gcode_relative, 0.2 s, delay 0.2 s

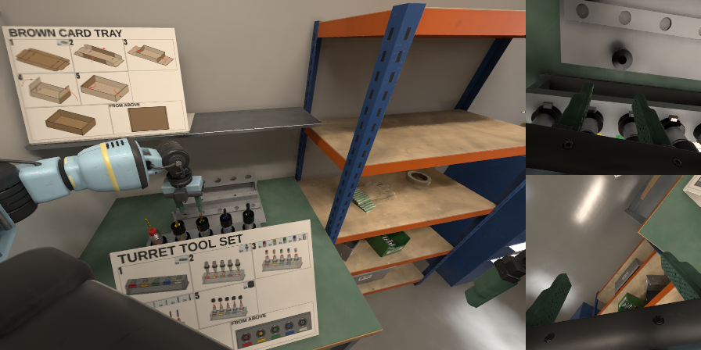R 319 -279 303, 0 1 -100, 17 99 1, 110. L 454 415 140, 3 1 -100, 44 -90 0, 49. Base. Camera 115 30 605, 76 28 -58, 34 -94 0

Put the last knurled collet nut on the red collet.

T2 G91 G1 X9.3 Y-0.2 Z-22.3 A-0.6 B0.5 C18.4 S48.7
